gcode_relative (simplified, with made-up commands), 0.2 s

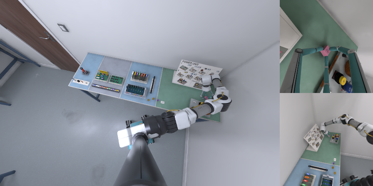R 157 -870 883, -48 -34 -81, -84 46 29, 29, tips 0 -21 199, 16 9 199, -20 12 199. Base. Camera 34 -30 1927, 35 -9 -93, -27 -96 -1

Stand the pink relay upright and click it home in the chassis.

G91 G1 X0.2 Y0.4 Z12.3 A0.0 B0.0 C0.0 S26.0
